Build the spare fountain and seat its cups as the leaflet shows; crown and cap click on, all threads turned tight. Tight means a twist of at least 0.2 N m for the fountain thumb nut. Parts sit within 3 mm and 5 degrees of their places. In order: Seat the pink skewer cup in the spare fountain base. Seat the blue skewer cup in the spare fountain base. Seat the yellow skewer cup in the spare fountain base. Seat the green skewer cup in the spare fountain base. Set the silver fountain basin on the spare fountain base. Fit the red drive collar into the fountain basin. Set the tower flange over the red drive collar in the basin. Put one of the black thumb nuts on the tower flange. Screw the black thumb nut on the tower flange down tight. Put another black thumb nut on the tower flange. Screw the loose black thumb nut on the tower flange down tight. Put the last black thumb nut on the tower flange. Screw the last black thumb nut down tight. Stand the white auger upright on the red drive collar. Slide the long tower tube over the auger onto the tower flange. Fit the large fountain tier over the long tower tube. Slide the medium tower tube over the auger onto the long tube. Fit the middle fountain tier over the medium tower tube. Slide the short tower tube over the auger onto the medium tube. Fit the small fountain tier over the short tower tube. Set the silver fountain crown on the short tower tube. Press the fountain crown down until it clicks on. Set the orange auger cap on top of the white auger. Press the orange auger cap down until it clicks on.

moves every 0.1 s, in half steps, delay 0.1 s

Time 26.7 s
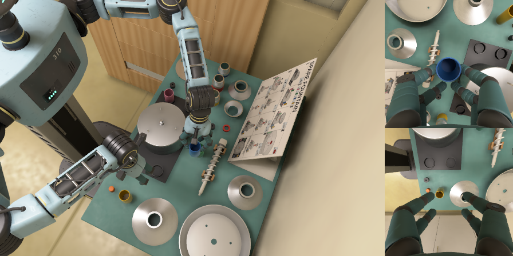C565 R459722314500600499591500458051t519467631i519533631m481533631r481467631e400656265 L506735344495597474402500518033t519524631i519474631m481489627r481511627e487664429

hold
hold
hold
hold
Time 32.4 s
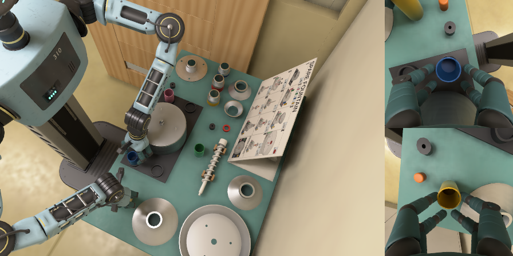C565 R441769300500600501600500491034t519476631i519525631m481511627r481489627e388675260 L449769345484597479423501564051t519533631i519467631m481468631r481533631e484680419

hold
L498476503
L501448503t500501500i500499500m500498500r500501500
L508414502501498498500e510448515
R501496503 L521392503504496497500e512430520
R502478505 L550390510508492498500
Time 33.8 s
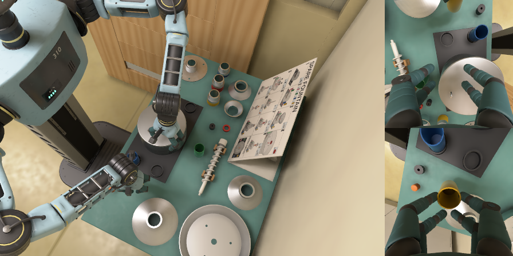C565 R455755312500600501600500500034t519476631i519525631m481511627r481489627e402670265 L483743350492599490415499553052t519534631i519466631m481466631r481533631e487663428

R578514578501486498500 L628532521512486491500
R555530556 L614558518510486490500
R530538533501494498500 L594578516510488490500
R511534513 L560582511508490491500
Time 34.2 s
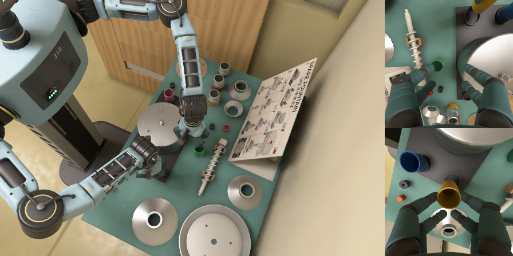C565 R468756325499600500600501508034t519476631i519525631m481511627r481489627e416673276 L504747353496600496411498546052t519534631i519466631m481466631r481533631e486666425

R501524503 L531570506
R498512499 L511548501
L502530501
R497502501
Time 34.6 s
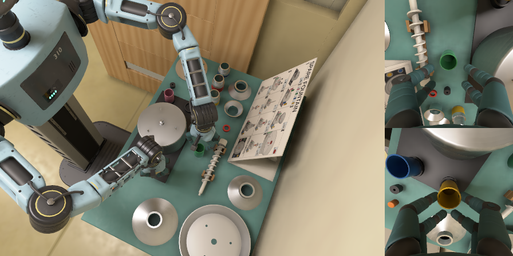C565 R470761326500600501600500509034t519476631i519525631m481511627r481489627e418676278 L512759355499600499409500542052t519534631i519466631m481466631r481533631e485673420

hold
hold
hold
R497506501 L497520501
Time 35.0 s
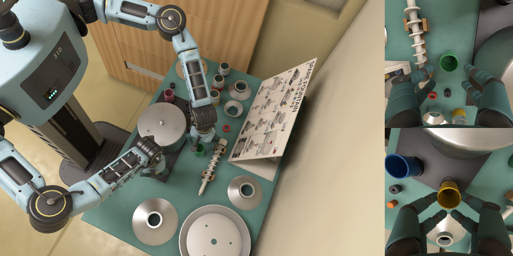C565 R470761326500600501600500509034t519476631i519525631m481511627r481489627e418676278 L513761355500600499409500542052t519534631i519466631m481466631r481533631e485674420

R496512500501500498500 L497540501
R496522500 L497548501
R497526501 L498540499501500498500
R497526501 L497524501
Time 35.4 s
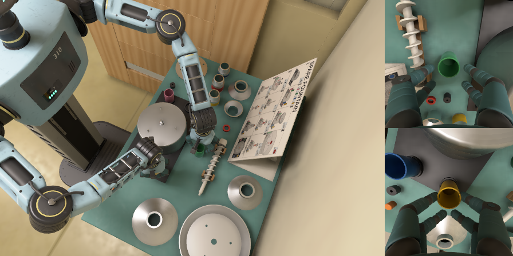C565 R469764326500600501600500509034t519476631i519525631m481511627r481489627e418677278 L512767355500600499409500542052t519534631i519466631m481466631r481533631e484677418

R497520501 L497512501
R497512501 L499504502500500500500
hold
L497498501
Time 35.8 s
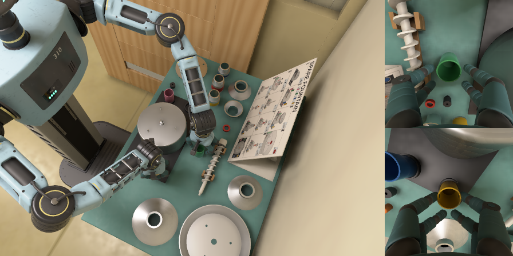C565 R469767326501600501600499509034t519476631i519525631m481511627r481489627e418679279 L513769355500600500409501542052t519534631i519466631m481466631r481533631e484679417

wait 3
Rt500505499i500492498 Lt500488500i500512500m500512500r500488500
Rt500499500i500500501
Rt500498500i500502500m500502500r500498500 Lt500488500i500512500m500512500r500488500
Rt500496500i500504500m500505500r500495500 Lt500499500i500501500m500502500r500499500
